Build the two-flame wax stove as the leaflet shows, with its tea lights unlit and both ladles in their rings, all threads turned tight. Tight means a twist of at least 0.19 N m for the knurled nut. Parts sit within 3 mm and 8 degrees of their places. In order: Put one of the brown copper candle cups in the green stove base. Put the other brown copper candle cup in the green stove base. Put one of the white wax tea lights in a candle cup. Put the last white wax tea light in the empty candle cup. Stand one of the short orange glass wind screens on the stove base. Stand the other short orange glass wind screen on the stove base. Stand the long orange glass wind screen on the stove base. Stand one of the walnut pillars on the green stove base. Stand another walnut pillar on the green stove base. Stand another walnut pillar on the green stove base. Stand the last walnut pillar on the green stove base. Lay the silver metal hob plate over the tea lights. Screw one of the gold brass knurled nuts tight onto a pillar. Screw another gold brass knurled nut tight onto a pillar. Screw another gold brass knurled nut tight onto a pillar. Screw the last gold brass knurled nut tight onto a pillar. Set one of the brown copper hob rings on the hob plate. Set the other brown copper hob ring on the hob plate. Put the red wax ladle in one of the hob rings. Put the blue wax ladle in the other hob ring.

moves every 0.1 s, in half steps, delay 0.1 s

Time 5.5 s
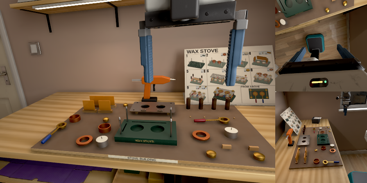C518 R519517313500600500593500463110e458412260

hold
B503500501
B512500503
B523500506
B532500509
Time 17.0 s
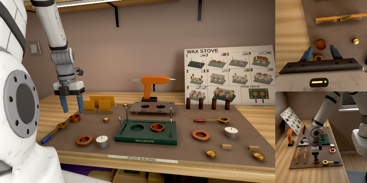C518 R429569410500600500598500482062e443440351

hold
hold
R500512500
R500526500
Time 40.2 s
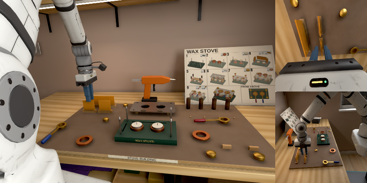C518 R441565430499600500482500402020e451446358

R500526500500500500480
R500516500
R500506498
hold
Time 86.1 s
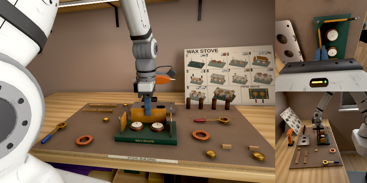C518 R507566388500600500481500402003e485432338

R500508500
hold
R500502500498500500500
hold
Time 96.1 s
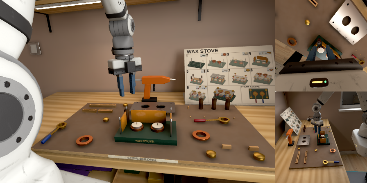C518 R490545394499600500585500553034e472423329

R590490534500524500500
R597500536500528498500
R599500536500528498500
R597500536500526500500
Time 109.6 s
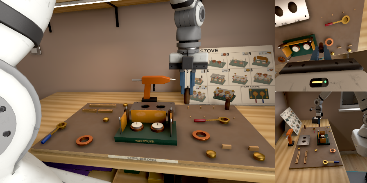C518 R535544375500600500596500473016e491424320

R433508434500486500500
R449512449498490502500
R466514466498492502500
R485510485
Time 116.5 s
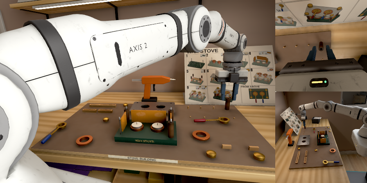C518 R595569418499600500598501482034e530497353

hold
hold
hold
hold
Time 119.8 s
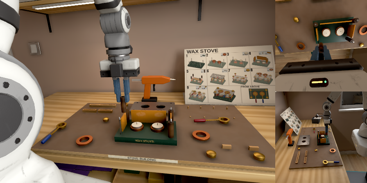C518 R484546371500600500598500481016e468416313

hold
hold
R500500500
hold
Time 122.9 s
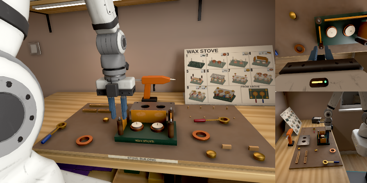C518 R483557370500600501598500481025e471421323

R527444548
R541472573498500500500
R550490585
R552498587
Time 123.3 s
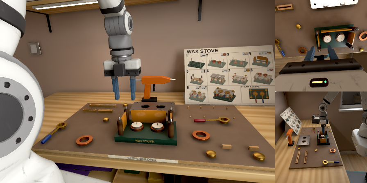C518 R489546382500600500598500482049e471419319

R550500589
R550500589
R550500589
R550500589
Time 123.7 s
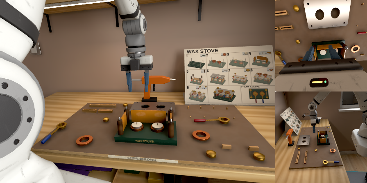C518 R500546402499600500598501481052e477426333

R550500589
R548510583
R541528571
R530554552
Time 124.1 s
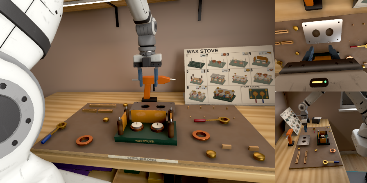C518 R512549422499600500598501482052e485440349

R514578529500500500500
R505582510
R500564502
R500536500
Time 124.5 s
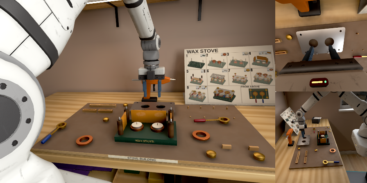C518 R514565426499600500598501481052e488450357

R500514498
hold
hold
hold
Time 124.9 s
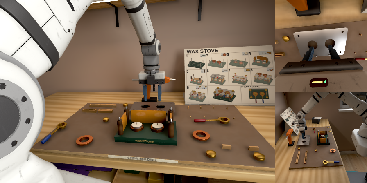C518 R514567426499600500598501482052e488451358

hold
R500512500
R500526500
R500534500
R500532500
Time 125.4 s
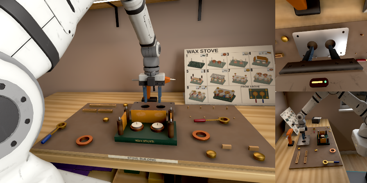C518 R514571426499600500598501481052e489453359

R500528498
R500524498500500500460
R500516500500500500460
R500506500500500500460
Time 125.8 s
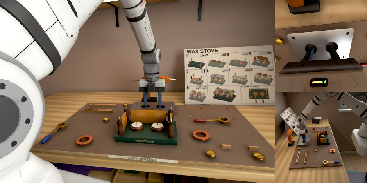C518 R514577426499600500598501481050e490456361

R500500500500500500460
R500500500500500500464
hold
hold
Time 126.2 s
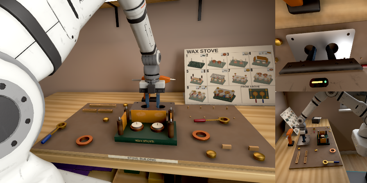C518 R514577426499600500598501482035e490456361

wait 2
R500480498
R500458496
R497428488
R494408470
R490412447
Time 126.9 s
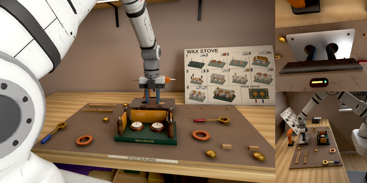C518 R514569425499600500598501481035e489451358

R487432425
R484458411500500500500
R482476403
R479488399
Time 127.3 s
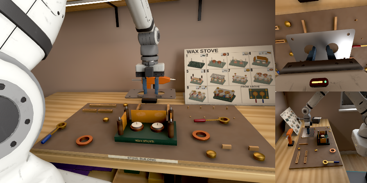C518 R511555408499600500598501482035e484433341

R479494399
R481500401
R484506407
R485510429
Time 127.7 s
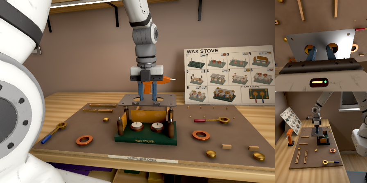C518 R506555386500600500598500481035e481425329

R491512454
R497508478
hold
hold
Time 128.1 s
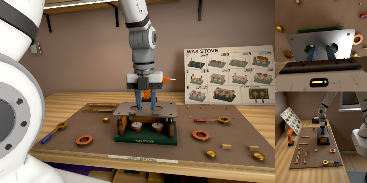C518 R505558377499600500598501481035e481424327

hold
hold
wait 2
R500502500
R500508500
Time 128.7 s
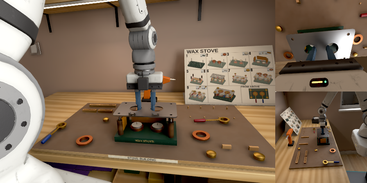C518 R505558377500600500598500481035e481424327

R500510500
R498506500
R498506498
R500508500
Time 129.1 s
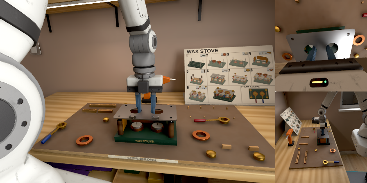C518 R505560377499600500598500482035e482425329

R500508500
R500506500
R500504500
hold
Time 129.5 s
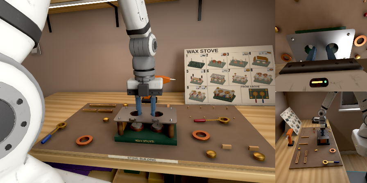C518 R505563377500600500598500482035e483426331

hold
R500502500500500500510
R500502500500500500509
hold
hold
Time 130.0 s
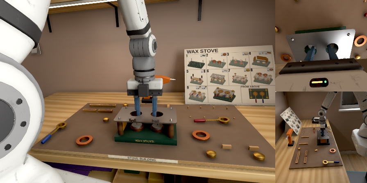C518 R505563377500600500598500482044e483427331

R500490498
R500472498
R485462509500488500496
R460464527500466500500
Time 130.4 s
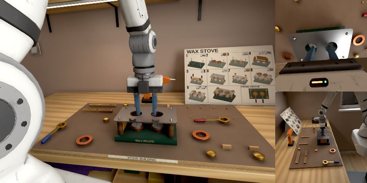C518 R504558378499600500599501485040e481424328

R435474540500448500500
R421486549500436500500
R415496554500430500500
R414500556500428500500
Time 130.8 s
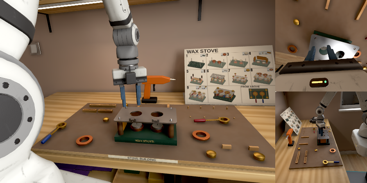C518 R490554387500600500597500524040e475424329

R416506556500428502500
R417516554500430502500
R423532549502436502500
R433552543502444502500
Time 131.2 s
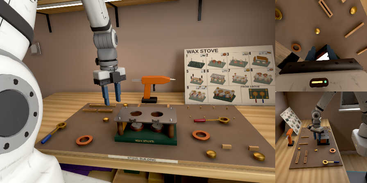C518 R472557398500600500571500570040e467427337

R454558529502460500500
R477552514500480500500
R492534505
R500514500
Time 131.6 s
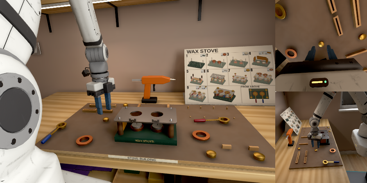C518 R463568404500600499551501586040e462435347

hold
hold
R500500500
hold
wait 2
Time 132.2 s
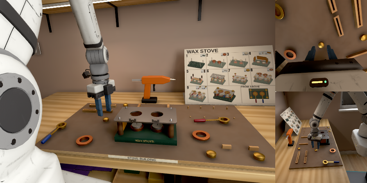C518 R463569404499600500552500586040e462436348

R500516500
R500534500
R500540500
R500534500500500500460
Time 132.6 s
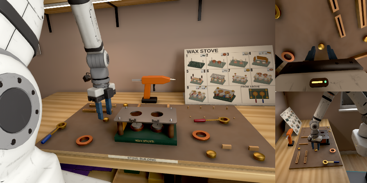C518 R463575404499600500552501585040e462439352

R500520500
R500508500
hold
hold
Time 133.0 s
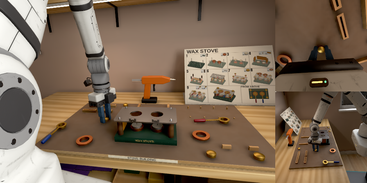C518 R463578404499600500552500585025e462441354

hold
hold
R500476500
R502450498502496500500
R510422493502482500500
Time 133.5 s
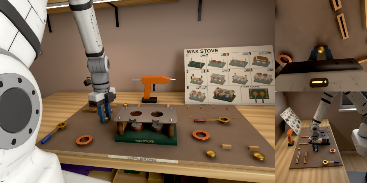C518 R463575404499600500552500586024e462438351

R519408489500464500500
R531418484498440500500
R539440479498422500500
R545466479500416500500
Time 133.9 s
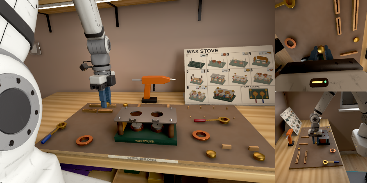C518 R468557401499600500519500598024e465428338

R545484477500414500500
R545494477500412498500
R543498477500412498500
R543502477500412500500
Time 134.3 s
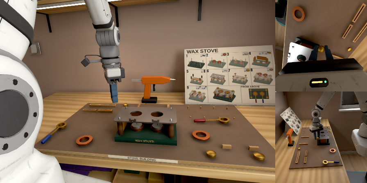C518 R477554397499600500463500593024e468426335

R543502479500416500500
R533502484500434500500
R521504487500454500500
R512504493500476500500
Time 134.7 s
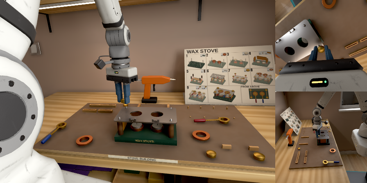C518 R486555392499600500415499553024e472426333

R504502498500492500500
hold
hold
hold
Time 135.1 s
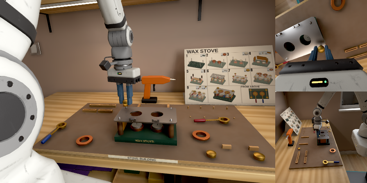C518 R487555392499600500412499547024e473426333

hold
R500498500500498500500
hold
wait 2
R500508498500504500500
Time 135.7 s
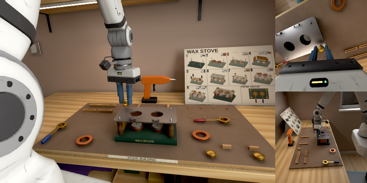C518 R487555392499600500411499546024e473426333

R500514496
R500512496500502498500
R500508498
R500508500500502500500
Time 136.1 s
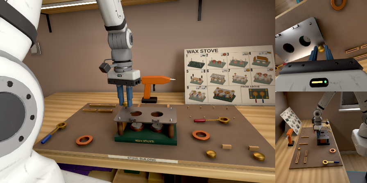C518 R487557391500600500412500548024e473427334

R500506500500508500500
R500504500500548500500
R500500500500594500500
R500500500500614500500
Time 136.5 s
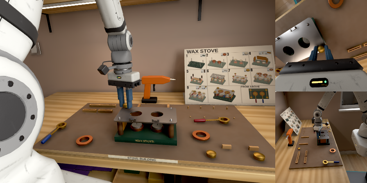C518 R487558391500600500421500561024e473427335

R500500500500616500500
R500500500500618500500
R500500500500618500500
R500500500500618498500
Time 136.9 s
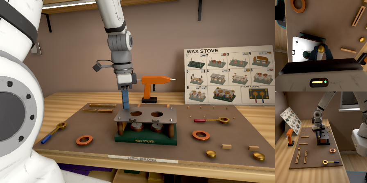C518 R486558392499600500496500600024e473427335

R500500500500618498500
R500500500500618500500
R500500500500616500500
R500500500500616500500
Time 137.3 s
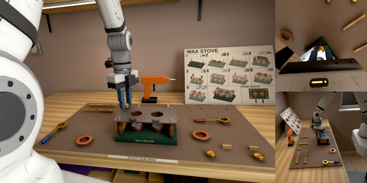C518 R487558392500600500582500558024e473427335

R500500500500618500500
R502500498500618500500
R500500498500618500500
R500500498500618500500
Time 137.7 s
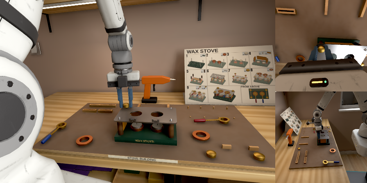C518 R487559392499600500596500474024e473427335

R500500498500618500500
R500500498500618500500
R500500498500618500500
R500500498500618500500
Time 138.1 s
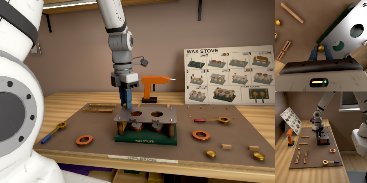C518 R487559392499600500550500413024e473427335

R500500498498616500500
R500500498498616500500
R500500498500618500500
R500500498500618500500
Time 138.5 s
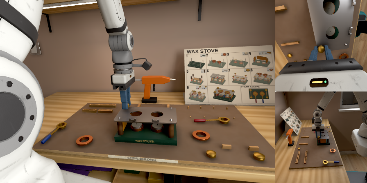C518 R487559391499600500455499411024e473427335

R500500498498618500500
R498500498498618500500
R498500498500610500500
R500500498500568500500
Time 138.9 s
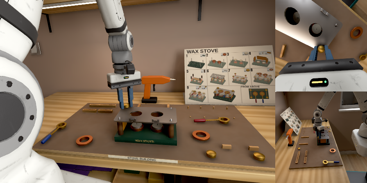C518 R487559391499600500402499478024e473427335

R500500498500524500500
hold
hold
R500500498498500500510
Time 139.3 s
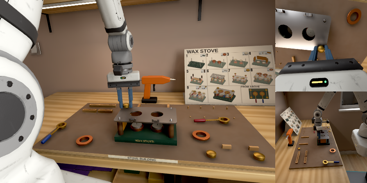C518 R487559391499600500400499498024e473427335

R500500498498500500507
hold
R500500500
R500500502500490500500
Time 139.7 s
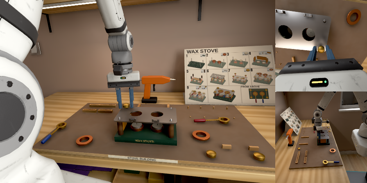C518 R487559391499600499400499499031e473427335

R500498502500450500500
R500494502500408500500
R500496502502388500500
R500498500502382500500
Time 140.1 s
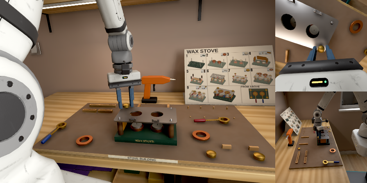C518 R487558391499600499407499463031e473427335

R500500500500382500500
R500500500500382500500
R500500500500382500500
R500498500500384500500
